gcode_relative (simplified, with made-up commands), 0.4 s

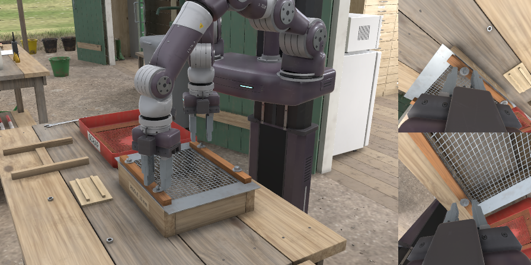R 315 47 119, 1 1 -100, 80 -61 0, 34. L 568 164 111, 1 0 -100, 29 -96 1, 34. Base. Camera 1092 828 532, -66 -67 -34, -71 70 0

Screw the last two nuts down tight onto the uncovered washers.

T1 G91 G1 X39.3 Y-20.9 Z43.2 A-0.1 B0.1 C16.6 S25.6
T2 G91 G1 X-1.1 Y3.0 Z25.9 A-0.1 B-0.1 C22.0 S26.2
